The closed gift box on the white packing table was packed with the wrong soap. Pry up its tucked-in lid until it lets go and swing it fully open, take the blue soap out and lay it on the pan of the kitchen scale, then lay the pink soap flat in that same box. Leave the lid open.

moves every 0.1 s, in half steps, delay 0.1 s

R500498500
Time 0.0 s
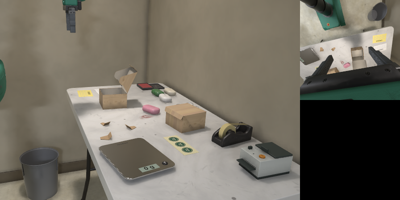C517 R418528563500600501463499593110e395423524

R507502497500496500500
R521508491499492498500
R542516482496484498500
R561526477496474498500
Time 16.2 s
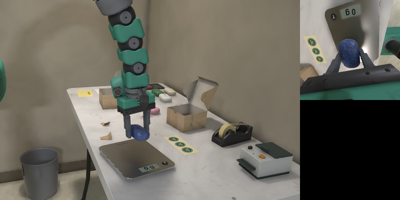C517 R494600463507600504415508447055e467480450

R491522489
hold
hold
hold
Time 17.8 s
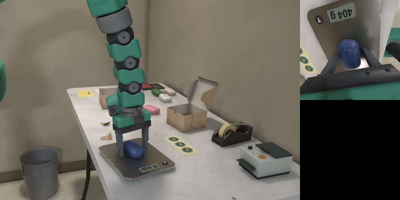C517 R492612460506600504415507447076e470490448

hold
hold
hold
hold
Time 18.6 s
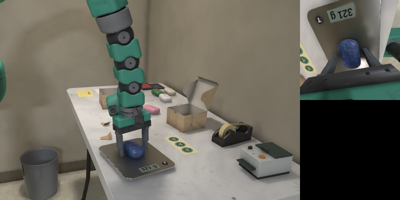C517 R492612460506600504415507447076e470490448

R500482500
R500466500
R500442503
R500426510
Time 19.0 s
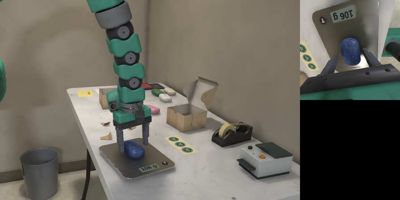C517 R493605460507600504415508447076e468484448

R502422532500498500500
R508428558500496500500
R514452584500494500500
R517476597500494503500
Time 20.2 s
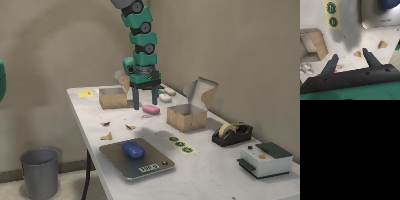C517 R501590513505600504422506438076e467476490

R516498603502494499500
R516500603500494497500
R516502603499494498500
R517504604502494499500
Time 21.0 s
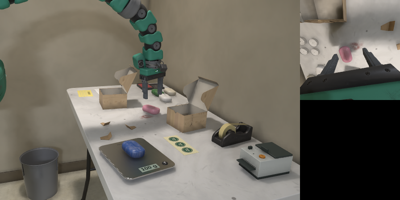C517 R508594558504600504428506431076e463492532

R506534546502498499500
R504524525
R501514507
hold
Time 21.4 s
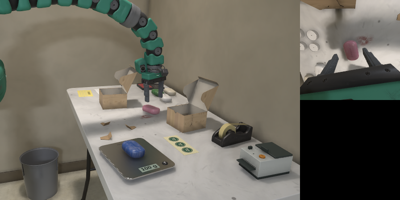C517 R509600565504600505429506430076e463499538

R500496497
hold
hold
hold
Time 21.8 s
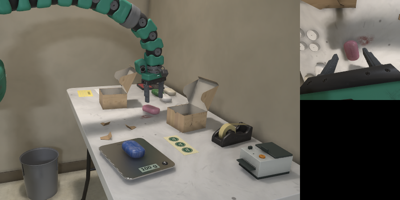C517 R509600565505600505429507430076e463500538

hold
R499498498
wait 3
R497512500
R497530500500502500500
R498550501
R498558501500502500500
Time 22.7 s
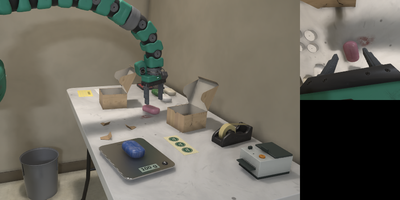C517 R509605565504600505428507431076e464505538

R497552500
R497536500502502499493
R500514500
R500506500
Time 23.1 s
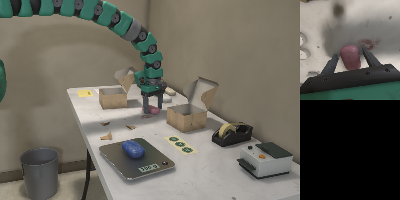C517 R508615565504600505427507432073e464513539

R500500500499500498493
hold
R497496500500498500493
hold
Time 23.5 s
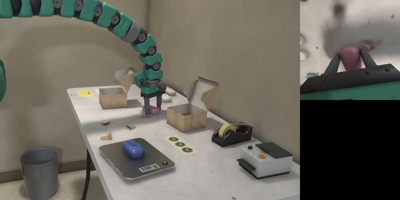C517 R509616566505600504427507432061e464513540

R499496498500500500493
hold
hold
R502484499
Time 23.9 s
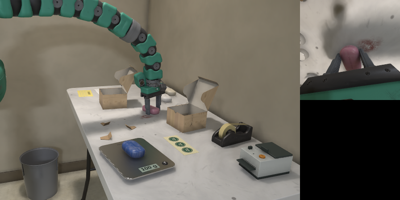C517 R508616565505600505428507431054e464513539

R505468496500500500493
R510442490502500499504e498458491
R513424484
R518410475500502500500
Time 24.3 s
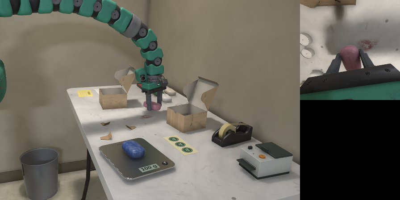C517 R510606564506600506428508431054e464505537

R524414460498504501500
R532428441498506501500
R540448422498508501500
R542470409498510501500
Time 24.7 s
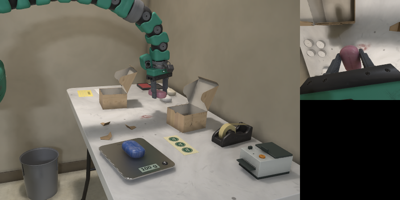C517 R516592555505600505426507433054e466495531

R541484405500510500500
R544492405500512500500
R550494409500512500500e527520450
R558496422500512500500
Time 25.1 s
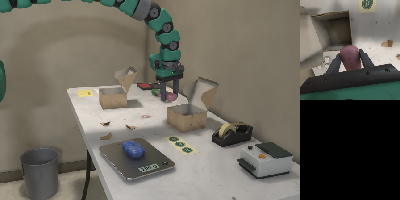C517 R527590533505600505420507440054e474494515

R569496436499514498500
R569500470499512498500e538558487
R559504509499508498500
R543510524500506497500
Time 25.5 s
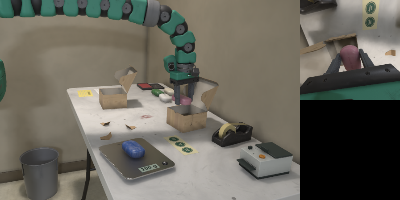C517 R540590525505600504416506447054e479503511

R526520520
R510516510
Re512486490
Re509472492
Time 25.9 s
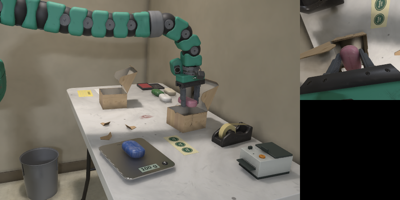C517 R545593529506600504415507448054e483517512

Re509472492
Re509474492
Re509476492
Re509474492
R499504498e503502497
R500520497e511504491
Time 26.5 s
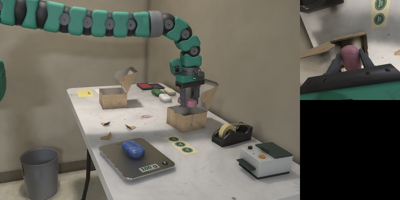C517 R544593529506600504415507448054e483517512

R501544494e516510485
R500568497502498499500e513530482
R497574500e513552482
R497570500e507562484
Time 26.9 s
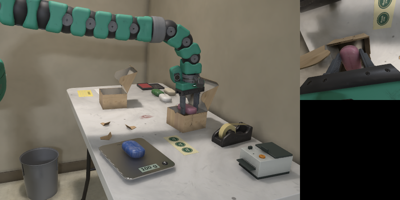C517 R545603528506600503415506448054e485521510

R500550500502500499500e501562489
R500528500e500552490
R499518498e499536493
Re502512493
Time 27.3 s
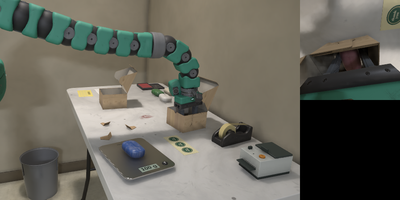C517 R545615528506600503415507448054e486535507

hold
R497500500
hold
hold
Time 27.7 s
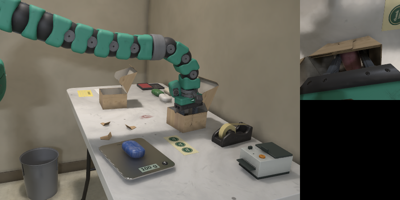C517 R545615528506600504415507448054e486534506

R497500500500500500512
hold
hold
hold
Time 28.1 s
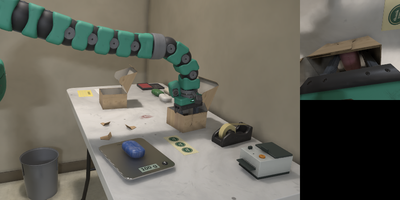C517 R544616528506600504415507448066e486533506

R500490500
R500478500
R499456498
R497434497
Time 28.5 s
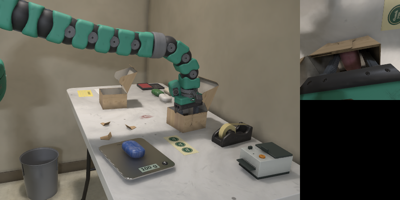C517 R545614528506600504415507448066e486531506

R497416497
R499404498
R489404493500500500507
R477410485e483398508
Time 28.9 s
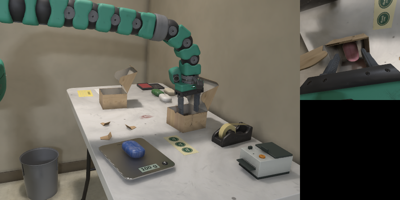C517 R544596528506600504415508448066e486506506

R461422475498500501518e473398504
R446442469e464408493
R438456458498500501510e461418483
R430472461e460432473
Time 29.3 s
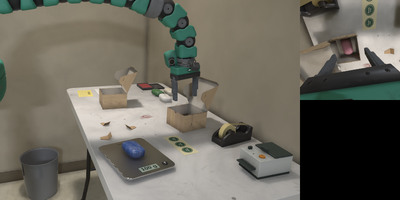C517 R537583523507600504415508448086e481490506

R435478465498500501504
R452482469
R467488478
R483492488
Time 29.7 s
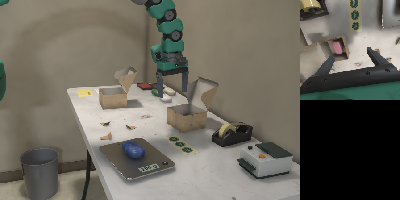C517 R524579516507600504415508448099e474477499

R495496497
hold
hold
hold
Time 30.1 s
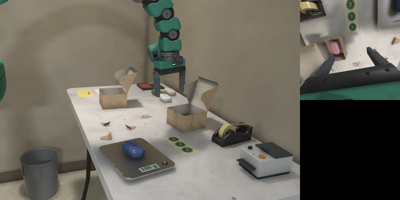C517 R522578515506600504415507448099e474475498

hold
hold
hold
hold
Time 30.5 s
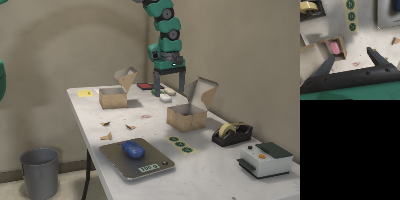C517 R522578515506600504415507448099e474475498

hold
hold
hold
hold
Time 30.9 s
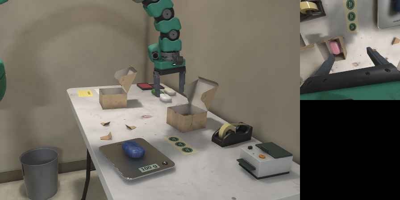C517 R522578515506600504415507448099e474475498

done
